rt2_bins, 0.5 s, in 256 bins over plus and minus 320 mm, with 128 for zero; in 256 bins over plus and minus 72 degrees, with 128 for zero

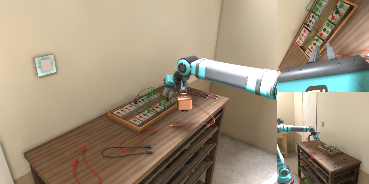R 578 34 174, 57 3 -82, -36 -89 -28, 24. Base. Camera -187 695 632, 77 -48 -41, -54 -84 -1

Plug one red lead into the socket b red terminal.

0 115 125 120 174 152 88 199 128 128 128
